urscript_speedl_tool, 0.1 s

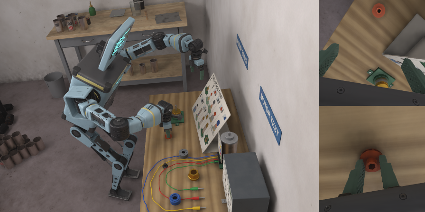R -90 1233 1308, -1 100 -1, 11 0 -99, 26. L 129 1043 1661, 0 100 0, 43 0 -90, 110. Base. Camera 1256, -7 61 79, 99 12 0

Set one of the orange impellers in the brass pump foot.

speedl(in_tool([0.000, 0.000, 0.000, 0.00, 0.00, 0.00]), a=5) # right
rq_move(255) # right
speedl(in_tool([0.000, 0.000, 0.000, 0.00, 0.00, 0.00]), a=5) # left
rq_move(0) # left
set_base([0.000, 0.000, 0.00])
